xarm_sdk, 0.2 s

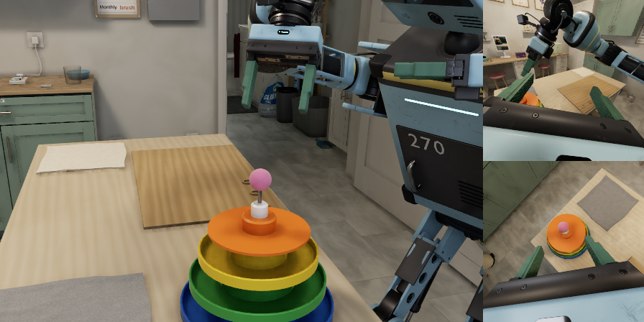R 621 -8 327, 44 31 -84, 57 -82 0, 80. L 413 74 369, 53 -85 -7, -84 -51 -19, 110. Base. Camera 1109 558 493, -57 -75 -33, -80 60 2
right.set_servo_cartesian([620.6, -8.0, 327.2, -179.9, -32.3, 34.7])
right.set_gripper_position(617)
left.set_servo_cartesian([412.6, 73.8, 368.9, -110.5, -78.6, -128.1])
left.set_gripper_position(850)
base.move(0.0, 0.0, 0.0)

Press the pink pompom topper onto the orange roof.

right.set_servo_cartesian([620.6, -9.1, 329.5, -179.9, -32.2, 34.7])
left.set_servo_cartesian([412.9, 73.8, 368.8, -110.6, -78.6, -128.0])
